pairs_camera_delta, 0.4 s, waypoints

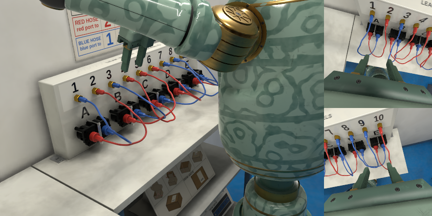R 265 -324 1313, -29 74 61, 60 -35 71, 50. L -86 -126 888, -24 77 58, 61 -35 71, 50. Base. Camera 554, -6 -92 -40

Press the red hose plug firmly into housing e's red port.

R: position x=+1 y=-4 z=-2 rotation rx=+0.0 ry=-0.1 rz=+0.1 | L: position x=+0 y=+0 z=+0 | base forward=+0 left=+0 turn_left=+0.0
